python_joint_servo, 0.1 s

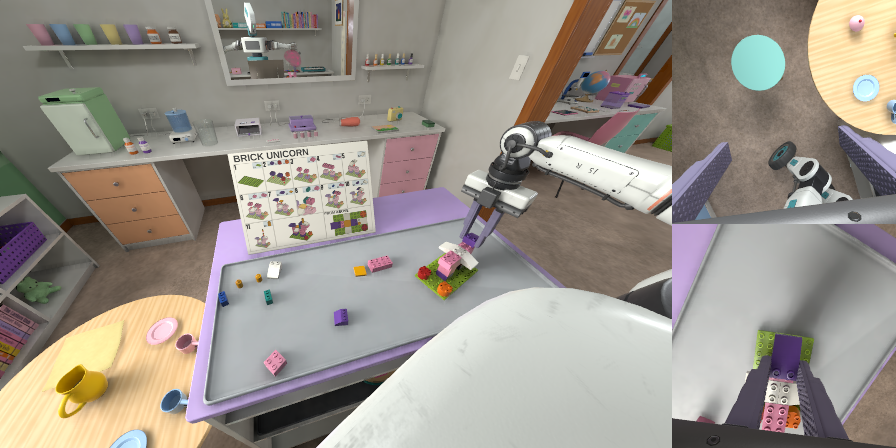R joints 102 108 -99 100 -93 93 -97, 269 -603 114, 0 0 -100, -100 2 0, 31. L joints -51 69 73 121 -91 114 -111, 255 500 180, 0 0 -100, 84 -55 0, 128. Torso joints 333. Base. Head -37 40. Camera 138 -51 531, 61 -46 -65, -60 -80 0
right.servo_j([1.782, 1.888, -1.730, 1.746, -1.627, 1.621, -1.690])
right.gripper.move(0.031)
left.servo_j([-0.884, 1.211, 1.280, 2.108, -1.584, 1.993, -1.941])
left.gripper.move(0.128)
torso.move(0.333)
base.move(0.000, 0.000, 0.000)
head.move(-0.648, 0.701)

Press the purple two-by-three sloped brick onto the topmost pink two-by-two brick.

right.servo_j([1.778, 1.888, -1.737, 1.745, -1.627, 1.610, -1.690])
right.gripper.move(0.000)
left.servo_j([-0.884, 1.211, 1.279, 2.109, -1.584, 1.992, -1.941])
head.move(-0.646, 0.702)
